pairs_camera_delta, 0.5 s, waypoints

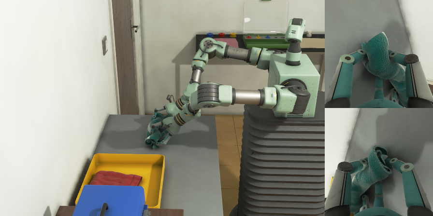R -26 75 2210, -74 57 35, 67 68 30, 32, tips 0 -28 147, 18 11 146, -19 11 146. L -38 150 2063, -74 58 34, -67 -68 -30, 37, tips 0 25 147, 22 -14 146, -24 -14 146. Base. Camera 1891, -2 -89 -45

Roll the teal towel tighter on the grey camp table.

R: position x=+28 y=+8 z=+2 rotation rx=-0.7 ry=+6.0 rz=-11.8 grip=-2 thumb thumb_x=+0 thumb_y=+1 thumb_z=+0 index index_x=+0 index_y=-1 index_z=+0 middle middle_x=+1 middle_y=-1 middle_z=+0 | L: position x=+27 y=+8 z=+1 rotation rx=-0.9 ry=+6.0 rz=-12.0 grip=-2 thumb thumb_x=+0 thumb_y=-1 thumb_z=+0 index index_x=+0 index_y=+1 index_z=+0 middle middle_x=+2 middle_y=+0 middle_z=+1 | base forward=+0 left=+0 turn_left=+0.0
